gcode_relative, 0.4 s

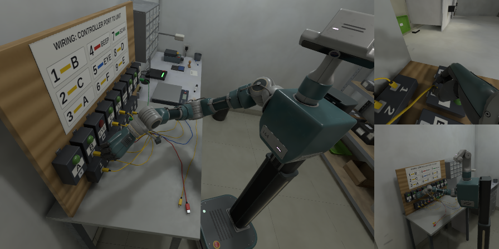R 701 -145 997, 75 -30 -59, 37 93 0, 0, tips 16 40 123, 18 54 125, 7 44 64, -10 42 58, -22 41 52. Base. Camera 611 337 1562, -32 -69 -65, -94 30 15

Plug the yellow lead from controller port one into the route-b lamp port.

G91 G1 X-2.4 Y3.0 Z0.2
M100 (index) -0.1 -1.0 0.0
M100 (middle) 0.0 1.1 -2.2
M100 (little) -0.5 1.2 -2.4
